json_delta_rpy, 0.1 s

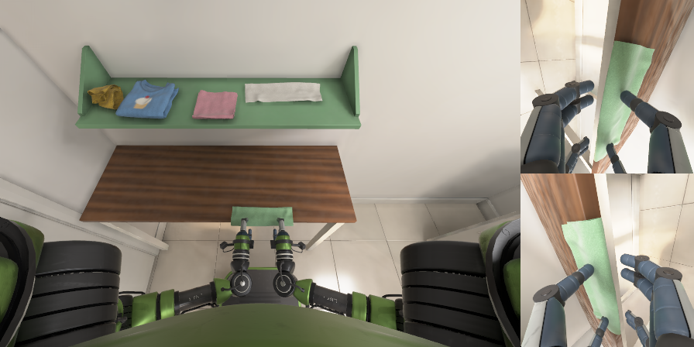R 339 -77 798, 76 6 -65, -65 6 -76, 37, tips 0 -27 145, 12 26 146, -12 27 147. L 340 58 798, 76 -7 -65, 65 6 76, 37, tips 0 27 145, 12 -27 146, -12 -27 146. Base. Camera 99 0 1617, 52 0 -85, 0 -100 0

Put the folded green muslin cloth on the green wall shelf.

{"right": {"position": {"x": 0.9, "y": -0.4, "z": -0.9}, "rotation": {"roll": 0.0, "pitch": -2.4, "yaw": -0.3}}, "left": {"position": {"x": 0.9, "y": -0.3, "z": -1.1}, "rotation": {"roll": 0.0, "pitch": -2.6, "yaw": 0.2}}}
